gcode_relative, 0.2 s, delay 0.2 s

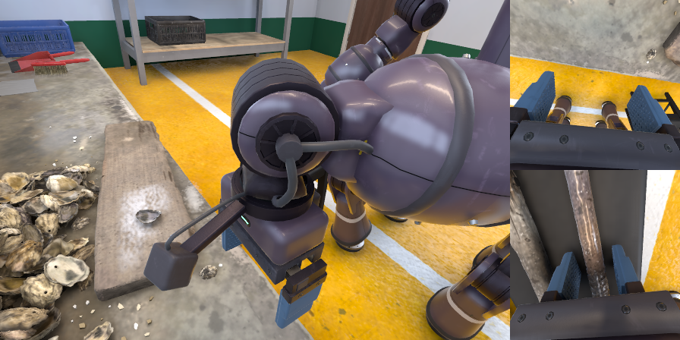R 182 -445 37, 6 -27 -96, -98 -22 0, 43. L 687 40 260, -1 0 -100, 0 -100 0, 94. Camera 814 186 517, -49 -67 -56, -83 56 6

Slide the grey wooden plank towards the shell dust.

T1 G91 G1 X1.0 Y0.6 Z27.4 A0.1 B0.1 C1.5 S43.4
